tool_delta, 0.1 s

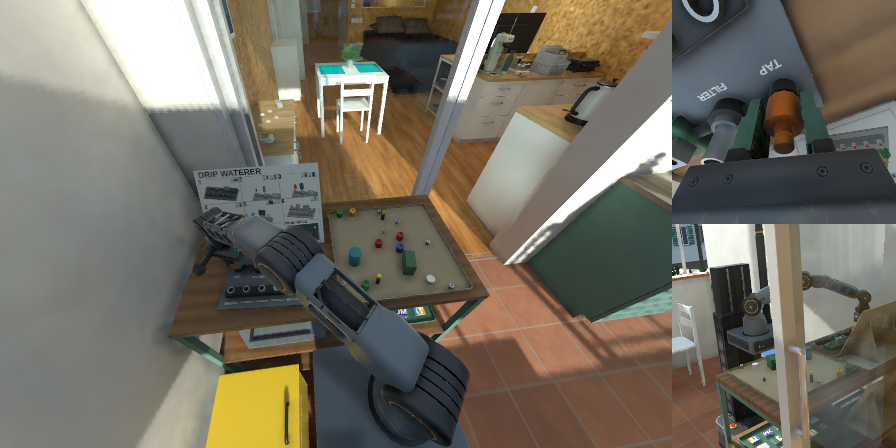R -342 639 424, 0 100 0, -97 0 23, 33. Base. Head -7 47. Camera 693, 0 73 68, 100 0 0

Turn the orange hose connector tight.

R500501500500500554468 B500500500
